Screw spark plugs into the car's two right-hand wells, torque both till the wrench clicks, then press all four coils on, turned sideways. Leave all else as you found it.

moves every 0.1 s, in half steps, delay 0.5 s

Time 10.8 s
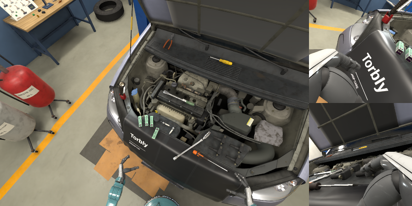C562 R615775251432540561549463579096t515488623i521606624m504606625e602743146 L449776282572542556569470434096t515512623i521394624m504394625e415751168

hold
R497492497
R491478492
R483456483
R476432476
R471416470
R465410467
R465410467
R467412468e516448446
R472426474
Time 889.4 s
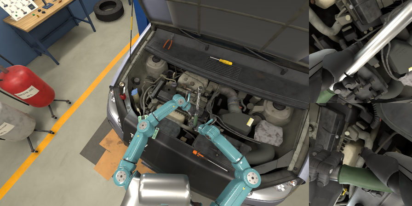C562 R551744349436518575516598489000t555600578i521540582m504540569e613723258 L578737355594507466507400501000t561401577i522465567m505463566e477723327

R461496507497504497500t500500501m500501493 L462498499501510504500
R474498501500496494500 L477498501504496502500
R492502494503486492500 L497500500504478499500
R506504489504480489500m501501493 L511502501505466496500
R512504489505476488500 L520500504506460495500
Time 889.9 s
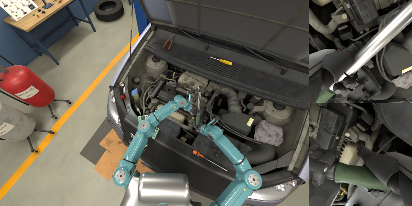C562 R554744349434517573515598490000t564596579i522541580m505539567e615724256 L580737356596505471505400501000t561400577i522465567m505462566e477724327

R519506491507474486500 L525500507508456493500
R526508490508474488500 L531502508509456492500
R533510492509474486500 L536502508508454491500
R536510495509474486500 L539502508508456491500
R526506496506482489500 L530500503506472492500
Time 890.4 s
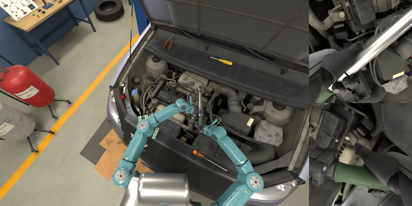C562 R559746346428519566519598493000t569594579i522541579m505539567e618726253 L585737357599503488503400500000t563402578i522465566m505463563e475725327

R509502498503490495500 L517498498503488497500
hold
L505496496500498500500
hold
hold
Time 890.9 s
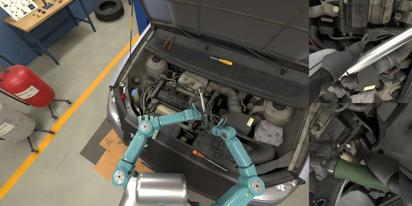C562 R569748343416522550528596505000t568595578i522542579m505538568e620729249 L594738362596495529496400493000t565404579i522465563m505463555e480721325

R497498500500494497500 L510498496502496499500
R506498500500490497500t497501501i500502500m500503502 L514498498502492499500
R510500499500488497500i500514513m500514523 L518500500502490499500
R511500501500488497500i501522518m500529535 L520500498503490497500
R511498501502488496500i501525516m500530529 L520500498504490499500
R511494504505488496500t499500501i501516509m500522515 L518500500503490500500
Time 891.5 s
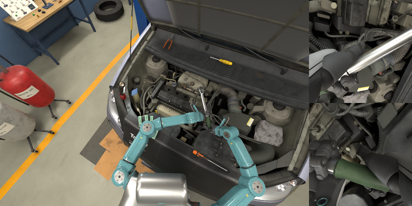C562 R571749343415523548529595507000t567595578i522542579m505538567e621729248 L596738362594493533495400492000t565404579i522465563m505463555e482721324

R512492505505488496500i500509503m500511505 L518500500502490499500
R514490507506486495500i500503501 L517500501503488497500
R512486508508484493500 L517502501503488497500
R512482508508484493500 L515502502502488499500
R514482509508486493500 L517502501502488499500
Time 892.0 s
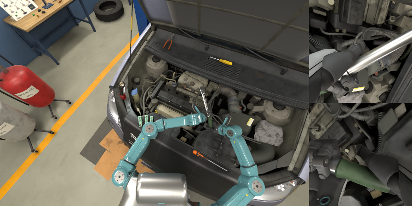C562 R576749342412524541530595509000t565596579i522562597m505562601e620729249 L599738363592490538494401489000t565404580i522465563m505463554e486721322

R514484509506486495500 L517502501502488499500
R512488508506486495500 L517500504500488500500
R511490506505488496500 L514498504500488500500
R505494503 L510498502
R498496501502498499500
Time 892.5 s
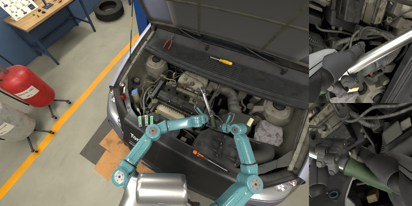C562 R580746343408525532531593518000t564596580i523571600m505573606e618728252 L602738364589488544493401486000t565404580i522465563m505463554e491721319

Rt501499500
hold
Rt502498500
hold
Rt502499501i500494495m500493495
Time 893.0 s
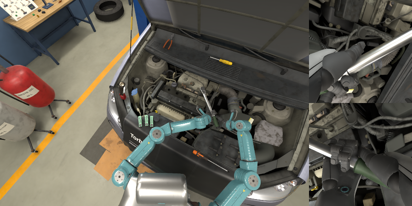C562 R584744345406526523532591526000t563596580i523571600m505573606e615726256 L605738365586487550493401485000t565404580i522465563m505463554e496721314

Rt502499501i500490491m500489490
Ri500490491m500489490
Ri500496497m500491489
Ri500502502m500493489
Rm500494489
Rm500493488
Rm500493488
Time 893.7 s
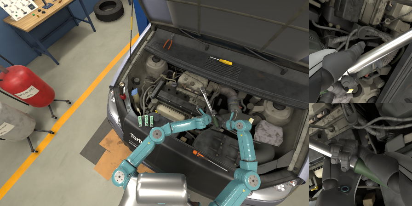C562 R584744345406526523532591526000t563596579i523565595m505567600e615726256 L605738365585487550493401485000t565404580i522465563m505463554e497721314

Ri500498498m500499499
Ri500496496m500499498
Ri500495495m500499496
Ri500495494
Ri500494493m500498494
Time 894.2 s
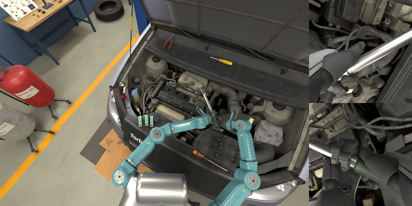C562 R584744345406526523532591526000t563597579i523564595m505554583e615726256 L605738365585486550493401485000t565404580i522465563m505463554e497721314

R496498501
Ri499496494m500498494
Ri499496494m500498494
Rm500498494
Ri500496494m500498493
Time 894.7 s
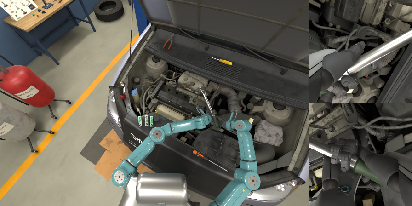C562 R584744345406526523532591526000t563597579i523560592m505551581e615726256 L605738365585487550493401485000t565404580i522465563m505463554e497721314

Ri500496494
hold
Ri500496494m500499493
hold
Ri500497494m500499493
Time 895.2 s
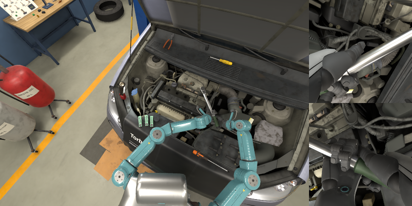C562 R584744345406527522532591526000t563597579i522554588m505549579e615726256 L605738365585487550494401485000t565404580i522465563m505463555e497721314

Ri500497494m500499493
Ri500497494
Ri500497494m500499493
Ri500497494
R498494501i500497493m500499493
R507490502496498498500 L508500503500494497500
R508486501492496497500i500497493m500499493
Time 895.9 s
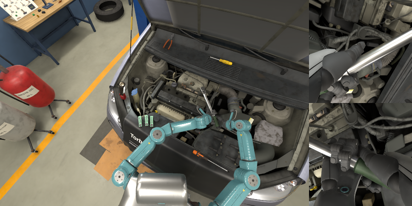C562 R584744345406527522532591526000t564596579i522549585m505547577e615726256 L605738365585487551494401485000t565404580i522465564m505463555e497721314

R485486498490508501500m500500493 L489506494496508501500
R455490497491522505500i500497493m500500493 L466512485492526507500
R443490499492530507500m500500493 L453514480491538508500
R446490502491534508500i500498492 L453514480491544508500
R447492504489538509500t496502499i500498492m500500493 L456514480489548509500
R444490506489538509500t495503499i501498491 L452514481489548509500
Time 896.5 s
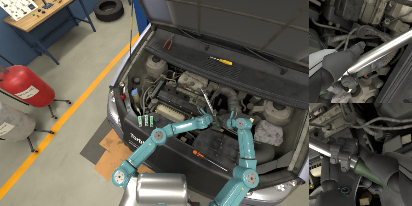C562 R585743344406529520533592522000t564596579i522546584m505544574e613724258 L606737365585487551494401486000t565404580i522465564m505463555e499721312

R443490508490536506500t495503499e503484495 L450510485491544508500
R448490508491532505500t495502499i501499490m501500493 L453510488493538504500
R458490507493526504500i501499489 L462510493494526502500
Rt497501499
Rt497501499i501499489
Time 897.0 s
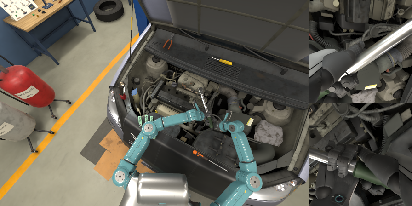C562 R574743345411524538529595509000t562596579i521543585m504542572e617726254 L597739359598499522499400497000t564403579i522465564m504462558e484722323

Rm501500493 L472510501
Ri501499489
hold
R467490508496522498500i501500488m500501493 L469512501497514500500
R454490511494530500500 L456512499496524501500
R441490514493538501500i501500488 L441512496494534502500
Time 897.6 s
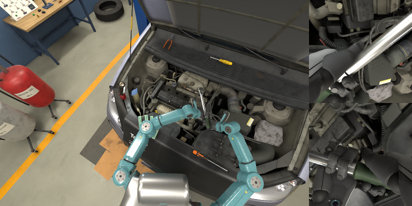C562 R570743345413522544527596503000t555600578i521540584m505541571e617725254 L594739356600502506502400500000t563403578i522465565m504462562e480723325

R432490517491542502500i501500488m501501493 L432512495493540504500
R429490519494540502500 L429512498494540505500
R429488519496538501500i501500487m501501493 L429512501494536505500
R429488519497534500500 L430512502495532504500
R428488521499532496500i501501485m501501493 L430512505495530504500
R429490519502530493500m501502492 L433514505495528504500
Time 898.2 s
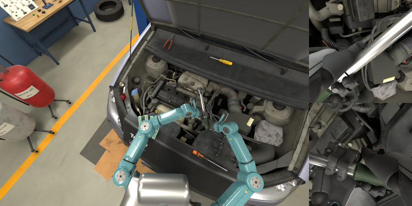C562 R568743346416523549526596500000t554600577i521539584m504540570e617724254 L591739355600502498502400501000t563402578i522465566m504462563e478724326

R439490519 L440514507495524504500
R448490516502520490500i502501484m501502492
hold
hold
hold
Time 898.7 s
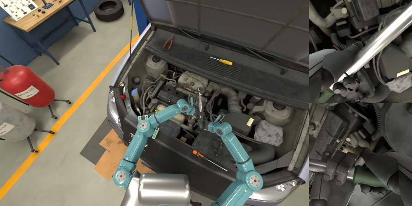C562 R561742348424521561519598490000t554600577i520537586m504539569e615723256 L585738353598505480505400502000t561401578i522465567m504462565e476725327

R444490518505522488500i502501484 L444514509497520503500
R435490520505526488500 L436512508497524503500
R438490520m501502492 L438512509496524501500
R448490516
hold
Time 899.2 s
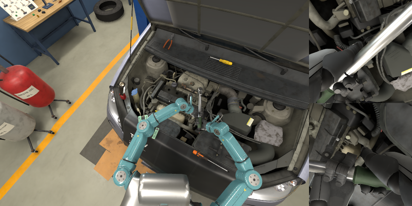C562 R559742349426520564517598488000t554600577i520536586m504538569e615723257 L583738353597506476506400502000t561401578i522465567m504462566e475725327

hold
R442490519505522488500 L443514510495520504500
R435490523504526489500 L435514511497524505500
R438490520 L437514510495524504500
hold
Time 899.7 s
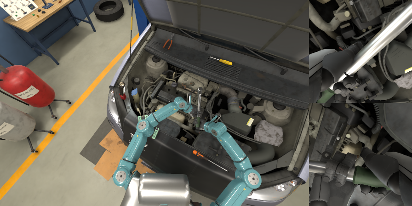C562 R557742350429520567516598487000t554600577i520536586m504538569e614722258 L580738353596506471506400502000t561401577i522465567m504462566e475725328

R462492512502518490500
Rm501502492
hold
R465490512502514493500 L461514507498510501500
R484492503506502489500 L484516509502492499500
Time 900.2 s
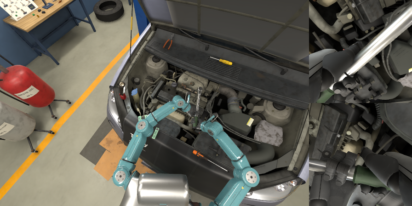C562 R553742351432520570516598487000t554600577i520536585m504538568e612721259 L577738353594507466508400502000t561401578i522465567m504462566e475724327

R509494495509490486500 L509516511503472495500
R525494489511482485500 L526514512506460492500
R519490489511478485500 L526510514508454491500
R515490492514476480500 L524506519508452485500
R526488493514476480500 L533504522510450484500
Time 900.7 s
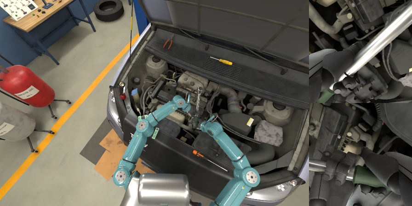C562 R553742351432521570517598488000t554600577i520536585m504538568e612721259 L577738353594507467508400501000t561401577i522465567m504462566e475725328

R538484498511476482500 L542500527510450484500
R546478507507480486500m500502493 L547494533508452485500
R532474512502488490500 L533494529502470487500
R513472515496500493500m500502493 L517496522498488491500
R499472517495504494500t504499501m500502493 L503496519496496495500
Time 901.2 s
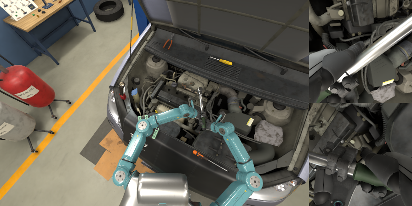C562 R565743347415521549526596503000t554600577i521537582m505538567e617725254 L590739357600501507501400496000t564403579i522466565m505463559e475724327

R495472515496504495500t506497502 L499496517496498498500
R498474515496504495500t508496502m500502493 L502494517496500498500
R498476515496502495500t507496502 L502494517497500497500
R497476508497502497500i500499492 L499498511499498496500
R497482503m500502493
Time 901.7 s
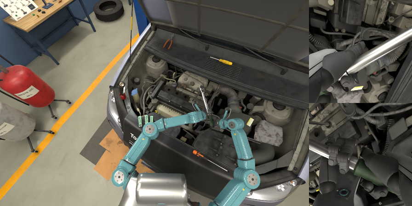C562 R575741347409527531532594513000t554600577i522538578m505537565e613723258 L599735365592491539494400492000t565404579i522465563m505464554e487720321

hold
hold
R498488501502502496500
Ri500499492m500502493
hold
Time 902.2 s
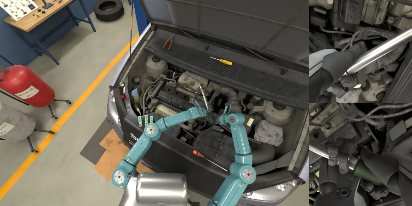C562 R575737350409529531533594508000t563596579i522537577m505536564e608719263 L599732368592493540494400497000t565404579i522465563m505464554e489719319

hold
R500490500505502496500 L503506500504500499500
R500492500506502498500 L503500500506500498500
R499488498m500502493 L503494500
R497482500i500500492 L500488500
R496480498m500503493 L500484500
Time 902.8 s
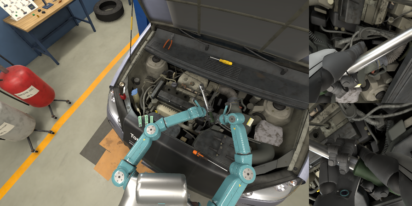C562 R574736350410530531533594507000t564596579i521537577m505536563e608718263 L598731368592493540494400497000t565404579i522465563m505464554e489718319

R497480497m500503493 L502484499
R499480498 L502482499
R497480497 L500480497506500500500
R497484497 L500484497
hold
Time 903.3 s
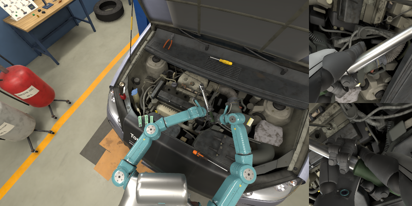C562 R575735351410529531533594508000t564596579i521537577m505535562e608718263 L599730368592492539493400497000t564404579i522465563m505464554e489718319

hold
hold
R497498497507502499500 L500494497507500502500
R497502497510502499500 L502496496510500502500
R499504498510502499500 L502498496511500504500
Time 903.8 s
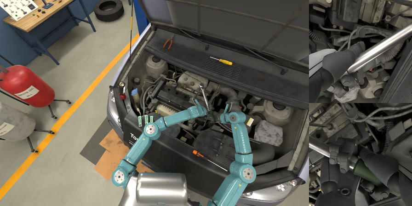C562 R574732351410530531534594508000t564596579i521537576m506534562e607716263 L598728369591491540492400497000t564403579i522464564m506464554e489717319

R499504498510502499500 L503498497511500504500
R499506498511504501500 L502498499511500504500
R497506497 L500498497511500504500
R497502497508502501500m499504493 L500496497
hold
L502492499507502502500
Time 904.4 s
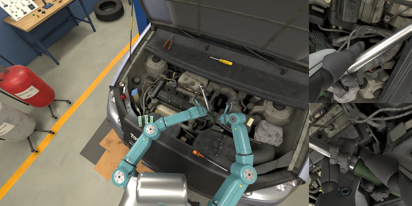C562 R575733350410530531534593510000t564596579i521537576m506534562e609717262 L599728368591491540492400495000t564403579i523464564m506464554e489717320

hold
hold
R498498501 L501492502507500502500
R501498504506500498500 L503492503508498501500
R503500503507500496500 L505492503510498499500
